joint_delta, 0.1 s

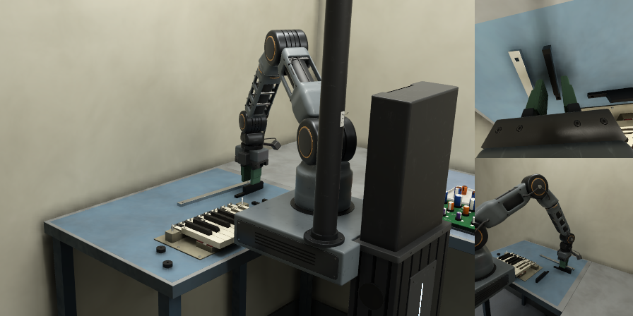R joints 28 47 98 0 34 -118, 481 -222 48, 1 0 -100, -100 0 -1, 26. Torso joints 589. Base. Camera -786 1279 735, 63 -71 -30, -75 -67 2

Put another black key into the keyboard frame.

R498517497500485502500
